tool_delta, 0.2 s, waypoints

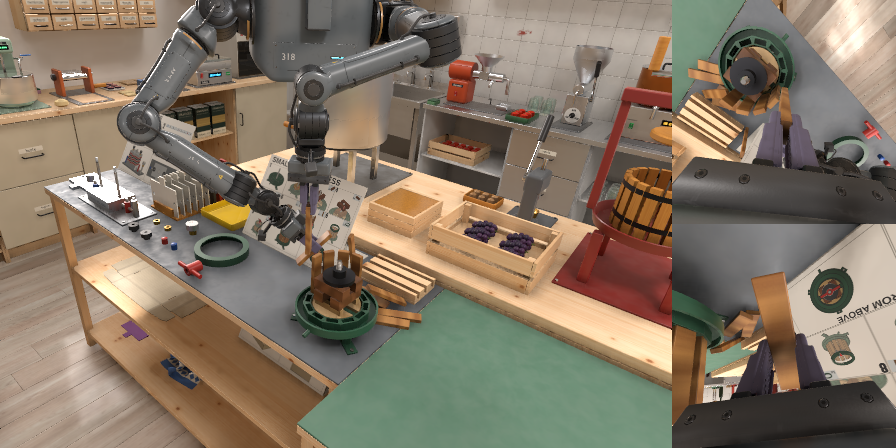R -26 690 1185, 69 71 16, -23 0 97, 29. L -38 480 998, 1 100 0, -99 1 12, 11. Base. Camera 817, 3 46 89, 100 -5 0

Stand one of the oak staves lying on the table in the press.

R500500500500500500471 L504506541500501505489 B500500500
